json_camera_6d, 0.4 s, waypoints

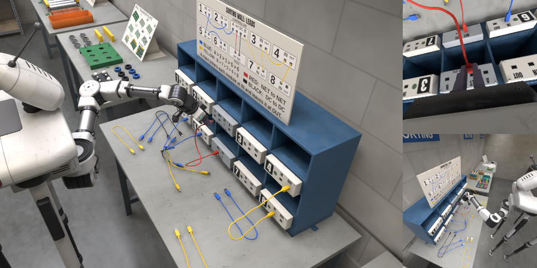R 27 -53 1516, 54 44 72, -49 -53 69, 14. Base. Camera 1173, 0 -78 -62
{"arm": {"position": [0.027, -0.053, 1.516], "rotation": [-0.685, 0.725, 0.068, -0.494, -0.532, 0.688], "gripper": 0.014}, "base": [0.000, 0.000, 0.000]}

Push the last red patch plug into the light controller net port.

{"arm": {"position": [0.043, -0.055, 1.523], "rotation": [-0.699, 0.712, 0.066, -0.486, -0.541, 0.686], "gripper": 0.000}, "base": [0.000, 0.000, 0.000]}
